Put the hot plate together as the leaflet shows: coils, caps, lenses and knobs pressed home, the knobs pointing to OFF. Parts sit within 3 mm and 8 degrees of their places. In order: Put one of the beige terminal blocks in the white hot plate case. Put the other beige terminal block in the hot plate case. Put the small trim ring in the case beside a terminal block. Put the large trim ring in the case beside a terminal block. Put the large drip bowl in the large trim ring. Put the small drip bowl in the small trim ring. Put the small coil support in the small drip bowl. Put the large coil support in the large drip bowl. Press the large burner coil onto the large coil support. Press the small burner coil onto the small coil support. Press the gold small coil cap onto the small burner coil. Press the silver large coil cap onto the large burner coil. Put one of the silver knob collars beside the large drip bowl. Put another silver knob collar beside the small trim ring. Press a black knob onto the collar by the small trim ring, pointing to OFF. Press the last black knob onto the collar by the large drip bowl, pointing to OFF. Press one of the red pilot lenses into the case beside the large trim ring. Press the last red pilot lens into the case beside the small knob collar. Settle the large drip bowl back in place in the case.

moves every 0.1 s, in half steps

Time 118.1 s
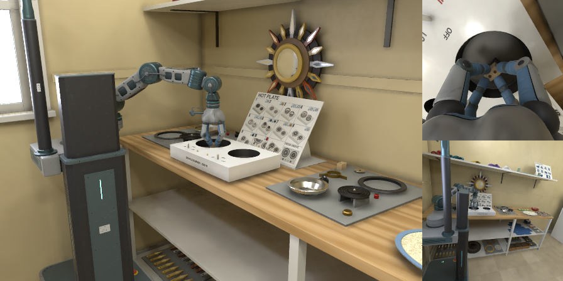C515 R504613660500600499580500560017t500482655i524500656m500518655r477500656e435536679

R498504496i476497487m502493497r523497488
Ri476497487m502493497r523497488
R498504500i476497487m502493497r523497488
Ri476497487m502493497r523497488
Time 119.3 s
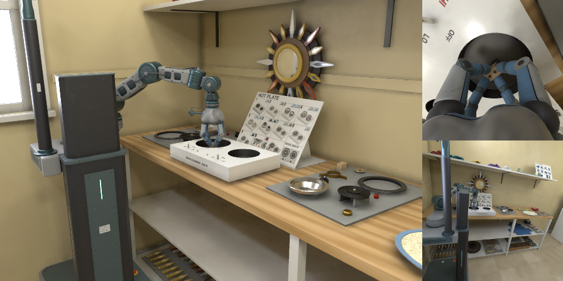C515 R503613660500600499580500560016t500482655i524500656m500518655r477500656e434536679

R498500500i476497487m503493497r523497488
R498500502i476497487m503493497r523497488
R496500504i475497487m503493497r523497488
R498502502i475497486m503493497r523497488
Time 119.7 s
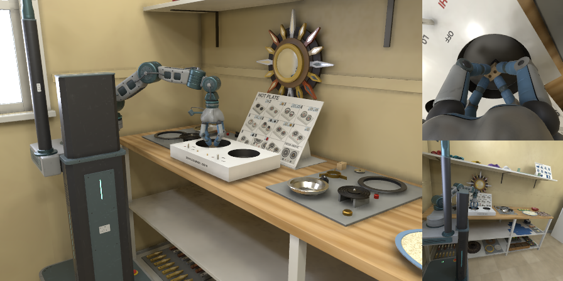C515 R503613660500600499580500560017t500482655i524500656m500518655r477500656e434536679

R500504500i475497487m503493497r523497488
R500504498i476497487m503493497r523497488
R500504500i476497487m503493497r523497488
R500504500i476497487m503493497r523497488
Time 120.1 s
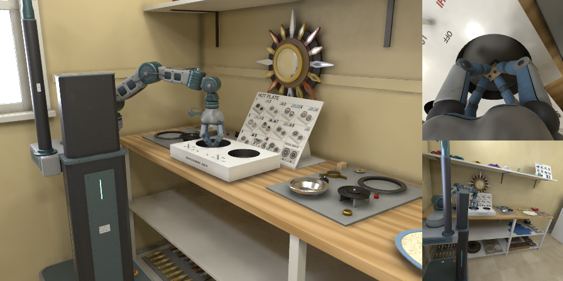C515 R503614660500600500580500560017t500482655i524500656m500518655r477500656e434536679

R500506500i475497487m503493497r523497488
R500506498i476497487m503493497r523497488
R500506500i476497487m503493497r523497488
R500506500i476497487m503493497r523497488
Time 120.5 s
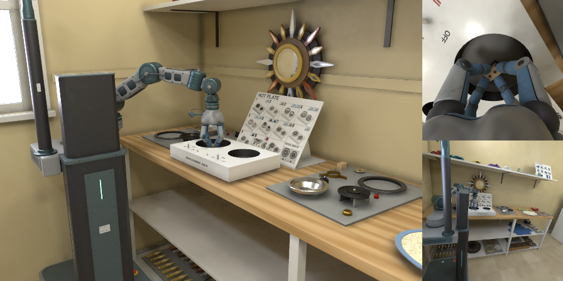C515 R503615661500600500580500560017t500482655i524500656m500518655r477500656e435536679

R498506498500502500500i476497487m503493497r523497488
R498508498502502500500i476497487m503493497r523497488
R500508500i476497487m503493497r523497488
Ri476497487m503493497r523497488
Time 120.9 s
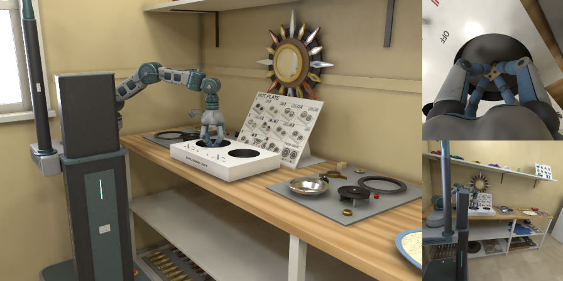C515 R503615661501600500580499560017t500482655i524500656m500518655r477500656e435536679

Ri476497487m503493497r523497488
R498506500498500502500i476497487m503493497r523497488
Ri476497486m503492496r522497488
R500500500500500500500i476497486m503493496r523497488
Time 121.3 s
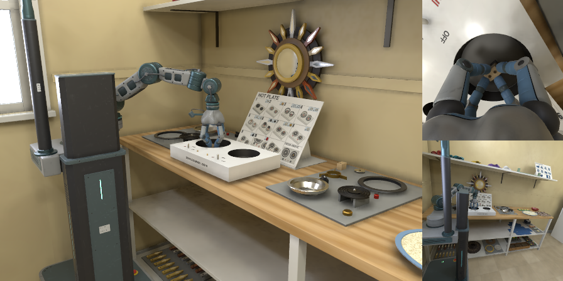C515 R503615661500600499580500560017t500482655i524500656m500518655r477500656e435537680

Ri476497487m503493497r523497488
Ri476497487m503493497r523497488
Ri476497487m503493497r523497488
Ri476497487m503493497r523497488
Ri476497487m503493497r523497488
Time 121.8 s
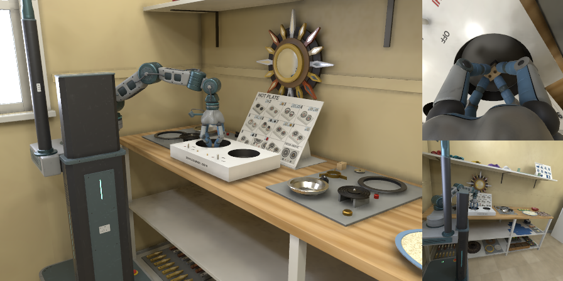C515 R503615661500600500580500559017t500482655i524500656m500518655r477500656e435536679

Ri476497487m503493497r523497488
Ri476497487m503493497r523497488
Ri476497487m503493496r523497488
Ri476497487m503493496r522497488
Ri476497487m503493496r522497488
Ri476497487m503493497r522497488
Ri476497487m503493497r523497488
Rt500503499i482498491m502495498r516498492
Rt500501500i495499498m501498499r505499498
Rt500499500i501500500m500501500r499500500
Rt500497500i503500500m500503500r497500500
Rt500493500i505500500m500507500r495500500
